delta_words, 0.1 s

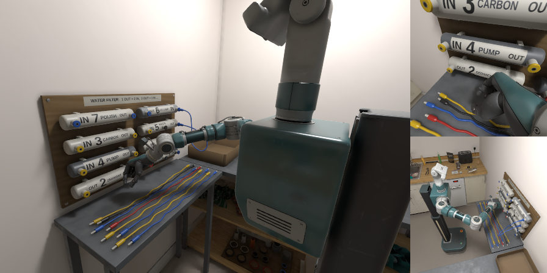R -300 407 694, -23 85 -48, -87 4 49, 11, tips 14 28 124, 15 65 126, 6 43 74, -10 40 66, -21 39 59. Base. Camera 505, 1 27 96, 100 -5 0

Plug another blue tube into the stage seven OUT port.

R left 7 down 11 near 18 ccw 4 close 1t500500500i500500500m500500500r500500499l500500500 B500500500
